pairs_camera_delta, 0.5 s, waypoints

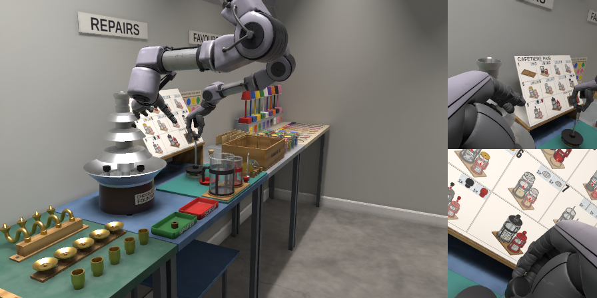R -126 -63 1612, -1 98 22, -84 -13 53, 19, tips 14 29 124, 22 62 125, 5 62 125, -12 42 56, -28 39 51. L -190 -111 1125, 37 52 77, 68 41 -60, 96, tips 15 11 123, 26 -103 125, 5 -104 125, -16 -104 122, -40 -101 104. Base. Camera 513, 1 -97 -23

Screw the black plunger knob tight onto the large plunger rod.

R: position x=+1 y=+5 z=+0 rotation rx=+0.0 ry=+58.2 rz=+13.1 grip=-15 thumb thumb_x=+8 thumb_y=+42 thumb_z=-21 index index_x=-2 index_y=-22 index_z=-9 middle middle_x=+0 middle_y=-21 middle_z=-11 ring ring_x=+0 ring_y=+1 ring_z=+0 little little_x=+0 little_y=+1 little_z=-1 | L: position x=+0 y=+0 z=-1 thumb thumb_x=+0 thumb_y=+0 thumb_z=+1 index index_x=+0 index_y=-2 index_z=+0 middle middle_x=+0 middle_y=+0 middle_z=+0 ring ring_x=+0 ring_y=+0 ring_z=+0 little little_x=+0 little_y=+0 little_z=+0 | base forward=+0 left=+0 turn_left=+0.0
